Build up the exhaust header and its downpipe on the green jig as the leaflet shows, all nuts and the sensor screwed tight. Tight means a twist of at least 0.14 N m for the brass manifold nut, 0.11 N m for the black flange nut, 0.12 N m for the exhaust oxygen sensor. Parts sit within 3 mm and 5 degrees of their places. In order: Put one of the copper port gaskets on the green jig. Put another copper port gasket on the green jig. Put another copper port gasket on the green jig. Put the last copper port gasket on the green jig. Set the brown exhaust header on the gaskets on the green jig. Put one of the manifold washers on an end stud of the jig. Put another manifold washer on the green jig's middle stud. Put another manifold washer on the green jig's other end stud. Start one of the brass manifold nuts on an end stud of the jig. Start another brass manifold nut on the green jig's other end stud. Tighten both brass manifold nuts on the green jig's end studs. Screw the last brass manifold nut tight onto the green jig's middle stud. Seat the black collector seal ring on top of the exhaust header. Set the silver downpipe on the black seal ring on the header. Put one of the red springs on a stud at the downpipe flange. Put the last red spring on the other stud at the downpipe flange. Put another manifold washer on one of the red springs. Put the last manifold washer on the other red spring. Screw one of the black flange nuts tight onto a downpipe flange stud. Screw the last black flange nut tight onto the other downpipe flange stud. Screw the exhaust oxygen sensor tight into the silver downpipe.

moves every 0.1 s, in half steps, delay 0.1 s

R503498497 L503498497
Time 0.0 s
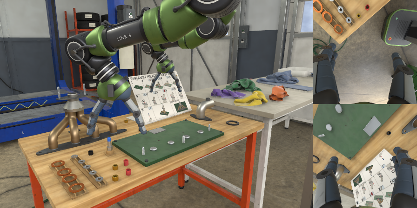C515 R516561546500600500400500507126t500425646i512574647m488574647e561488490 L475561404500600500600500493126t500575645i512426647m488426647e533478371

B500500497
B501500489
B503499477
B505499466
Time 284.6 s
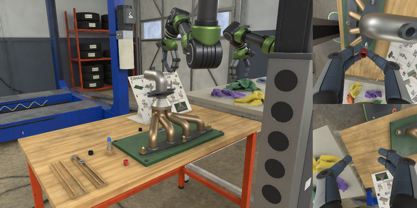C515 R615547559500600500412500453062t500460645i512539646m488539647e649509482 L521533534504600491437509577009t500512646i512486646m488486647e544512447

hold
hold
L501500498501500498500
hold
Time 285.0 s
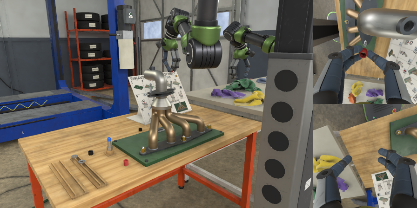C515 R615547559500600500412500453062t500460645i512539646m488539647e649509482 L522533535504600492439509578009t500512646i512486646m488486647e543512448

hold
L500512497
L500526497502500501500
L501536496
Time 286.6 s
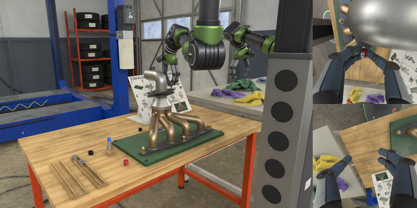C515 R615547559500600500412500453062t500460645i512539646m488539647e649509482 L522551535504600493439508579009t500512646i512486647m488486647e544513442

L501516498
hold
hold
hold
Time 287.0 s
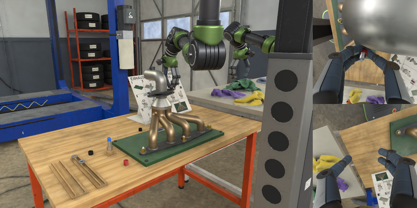C515 R615547559500600500412500453062t500460645i512539646m488539647e649509482 L522553535504600493439508579009t500512646i512486647m488486647e545513442

L500500497
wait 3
Lt500495499i500504499m500503499
L501494498t500498500i500502500m500501500
L501474498t500501500i500499500m500499500
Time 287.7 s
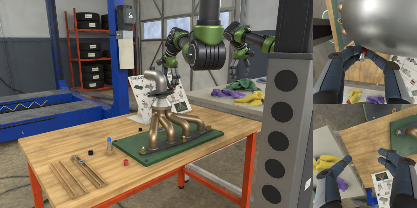C515 R615547559500600500412500453062t500460645i512539646m488539647e649509482 L522554535504600493439508579009t500512646i512486647m488486647e545513441

L501448496t500502500i500498500m500498500
L501410488502496501500t500503499i500497499m500497499
L500382474500490503500t500504500i500496500m500495500
L492382443501476506500t500513500i500489500m500488500
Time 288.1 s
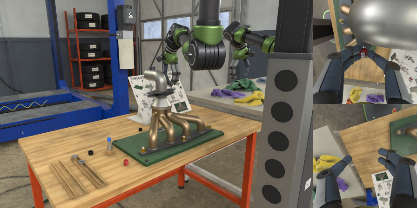C515 R615547559500600500412500453062t500460645i512539646m488539647e649509482 L522548535504600493438508578014t500515646i512484647m488484647e544513442

L482404410499462507500t500518500i500483500m500483500
L463452379495448506500i500487500m500487500
L444496364493438505500
L425536365490432503500
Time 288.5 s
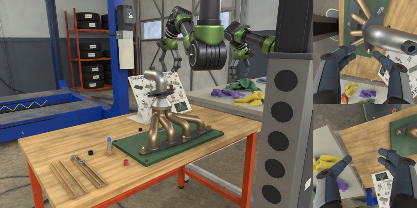C515 R615547559500600500412500453062t500460645i512539646m488539647e649509482 L519532524502600495426505567044t500531646i512469647m488470647e545513439

L415564372490430500500
L406584383491432495500
L406598390492438494500
L405608395492442494500
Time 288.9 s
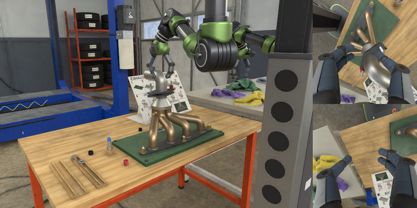C515 R615546558500600500412500453062t500460645i512539646m488539647e649509482 L507539504505600491407508537049t500534646i512467647m488467647e549512427

L409614398495448493500
L414620399498454496500
L419624399500458497500
L425628398503464500500
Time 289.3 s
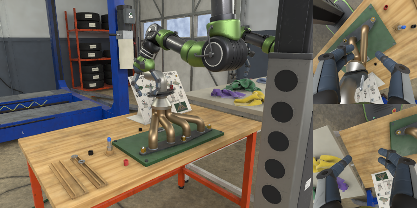C515 R615547559500600500412500453062t500460645i512539646m488539647e649509482 L493555489512599491401513509049t500534646i512467647m488467647e555512424

L431632397504470501500
L439634396506476502500
L445636396506480505500
L453634395507486508500
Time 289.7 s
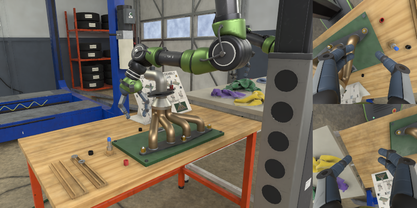C515 R615546559500600500412500453062t500460645i512539646m488539647e649509482 L483572476514599495401514493049t500534646i512467647m488467647e559511426

L461632398507490511500
L471614411507494511500
L480594426505498509500
L488560450
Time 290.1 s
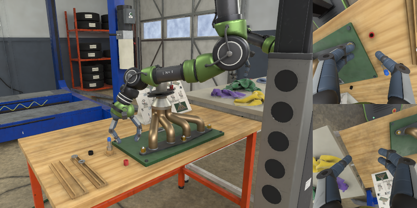C515 R615546559500600500412500453062t500460645i512539646m488539647e649509482 L474595459511599500402511486049t500534646i512467647m488467647e561511431

hold
hold
hold
L501502498
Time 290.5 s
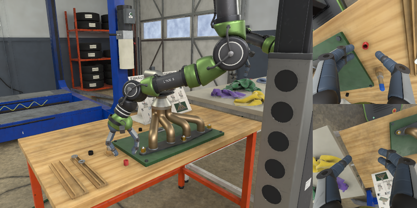C515 R615546559500600500412500453062t500460645i512539646m488539647e649509482 L473602453509600501401509486049t500534646i512467647m488467647e561512432

hold
L501504498t500495500i500505500m500504500
L500518497t500494500m500505500
L501536496i500506500m500505500
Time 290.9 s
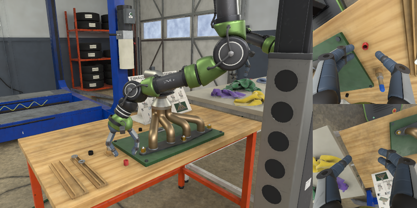C515 R615547559500600500412500453062t500460645i512539646m488539647e649509482 L473603453509600501401509486048t500533646i512468647m488468647e561512432

L501546496t500494500i500506500m500505500
L501546496t500494500i500506500m500505500
L500538497t500494500i500506500m500505500
L501528498t500494500i500506500m500505500
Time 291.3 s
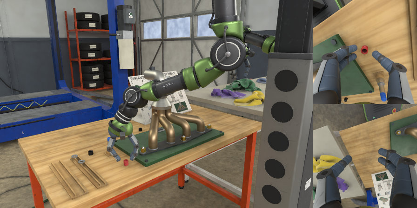C515 R615546559500600500412500453062t500460645i512539646m488539647e649509482 L473609452509600501401509486034t500525646i512475647m488474647e559512433

L501516498t500494500i500506500m500505500
Lt500494500i500506500m500505500
L500502500502500501500t500494500i500506500m500505500
Lt500494500i500506500m500505500
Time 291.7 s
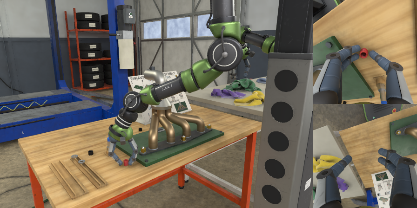C515 R615546559500600500412500453062t500460645i512539646m488539647e649509482 L473612452509600501401509486020t500518646i512482647m488480647e557512434

Lt500494500i500506500m500505500
L501500498t500494500i500506500m500505500
Lt500497499i500503499m500502500
Lt500494497i500505497m500504498
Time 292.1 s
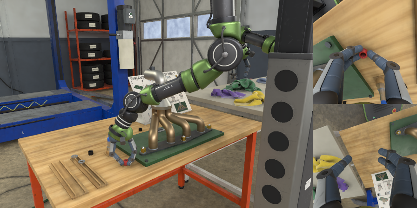C515 R615546559500600500412500453062t500460645i512539646m488539647e649509482 L472612452508600502401508486011t500513647i512487648m488484647e557512434

hold
hold
L500490500
L500478500
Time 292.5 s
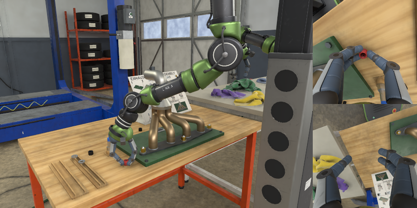C515 R615547559500600500412500453062t500460645i512539646m488539647e649509482 L473612452508600502401508486010t500512646i512487647m488484647e557512434

L500464500
L503458500
L503466500
hold
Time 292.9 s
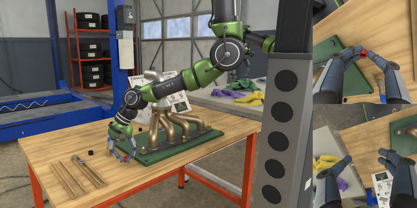C515 R615546559500600500412500453062t500460645i512539646m488539647e649509482 L472608452508600502401508486010t500512646i512487647m488484647e559512433

hold
hold
hold
L503480515498502499500
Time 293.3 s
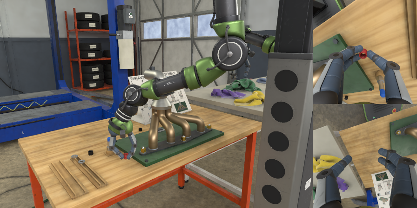C515 R615546559500600500412500453062t500460645i512539646m488539647e649509482 L473606452508600502401508486010t500512646i512487647m488484647e560512433

L507458533500504497500
L513424564500510497500
L520400587501516496500
L528380606501520496500
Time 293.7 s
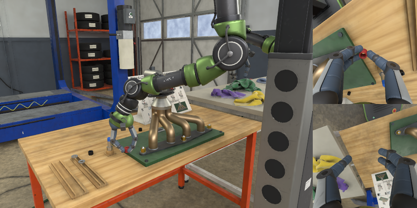C515 R615546559500600500412500453062t500460645i512539646m488539647e649509482 L474599458509600501401509489010t500512646i512487647m488484646e561512432

L534370613501524496500
L538364616500528497500
L543362617500530500500
L548360617500532503500
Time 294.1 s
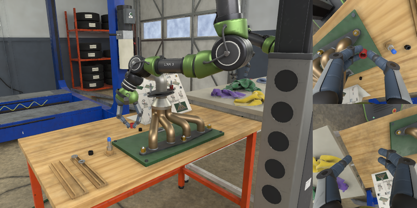C515 R615547559500600500412500453062t500460645i512539646m488539647e649509482 L478580475510599499401510501010t500512646i512487647m488484646e561511427

L551360616502534504500
L554362616503534502500
L555362614502534501500
L555364612502530501500
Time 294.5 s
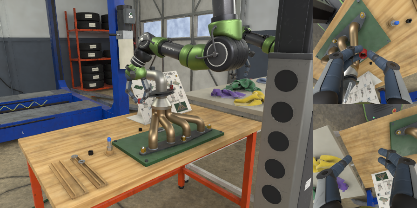C515 R615547559500600500412500453062t500460645i512539646m488539647e649509482 L485561491508600498402508517010t500512646i512487647m488484646e556512426

L553368608502528501500
L547386595501524498500
L539406576501520498500
L526440548
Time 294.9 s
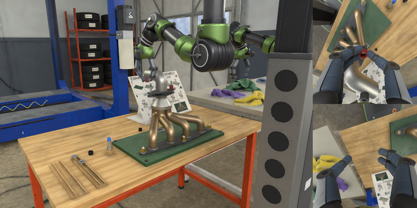C515 R615547559500600500412500453062t500460645i512539646m488539647e649509482 L493539509506600497406507533010t500512646i512487647m488484646e547513434

L514466524
hold
hold
hold
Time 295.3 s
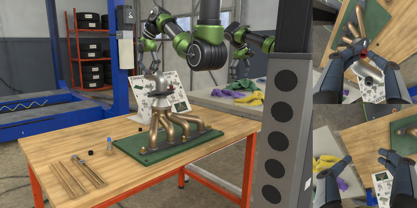C515 R615547559500600500412500453062t500460645i512539646m488539647e649509482 L496534514506600497407507537010t500512646i512487647m488484646e544513439

hold
L502514501
L502528501
L504540501
L503540500
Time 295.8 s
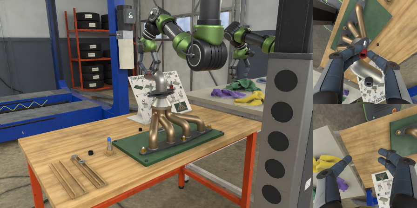C515 R615547559500600500412500453062t500460645i512539646m488539647e649509482 L496535514507600497407507537010t500512646i512487647m488484646e544513439

L503536500
L501532498
L501526498
L501524498
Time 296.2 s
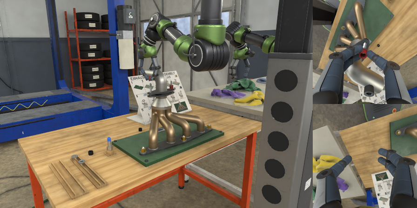C515 R615547559500600500412500453062t500460645i512539646m488539647e649509482 L496541515507600497407507537010t500512646i512487647m488484646e545513437

L501528498
L501534498
L501540498
L502542497
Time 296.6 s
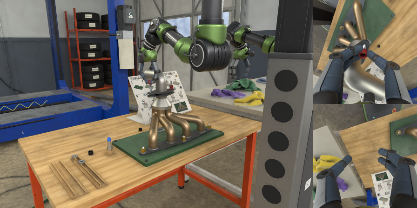C515 R615547559500600500412500453062t500460645i512539646m488539647e649509482 L496545515507600497407507537010t500512646i512487647m488484646e546513436

L501536498
L501530498
L501522498
L501516498
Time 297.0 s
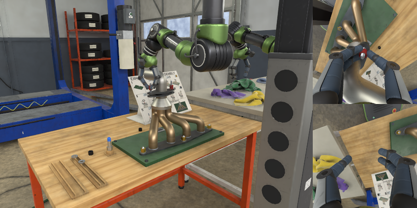C515 R615547559500600500412500453062t500460645i512539646m488539647e649509482 L496551515507600497407507537010t500512646i512487647m488484646e547513435

L501510498
Li500504499m500505498
hold
hold
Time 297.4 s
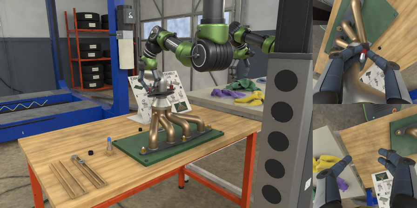C515 R615547559500600500412500453062t500460645i512539646m488539647e649509482 L496554515507600497407507537010t500512646i512487647m488484646e547513434

hold
hold
hold
L502498497
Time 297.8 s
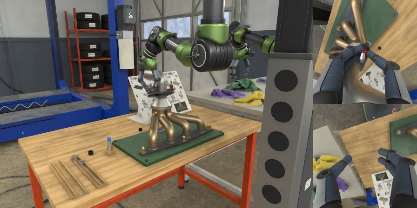C515 R615547559500600500412500453062t500460645i512539646m488539647e649509482 L496554515507600497407507537010t500512646i512487647m488484646e547513434

hold
hold
hold
hold
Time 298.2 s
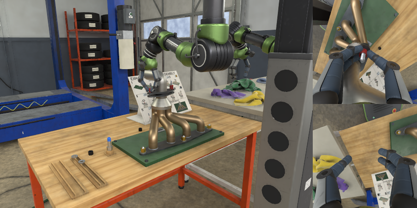C515 R615547559500600500412500453062t500460645i512539646m488539647e649509482 L496554514507600497407507537010t500512646i512487647m488484646e547513434

L501500498500502500500m500504499
L501496498t500498499i500502499m500502499
L501474498t500501500i500499500m500499500
L500450497500498500500t500502500i500498500m500498500
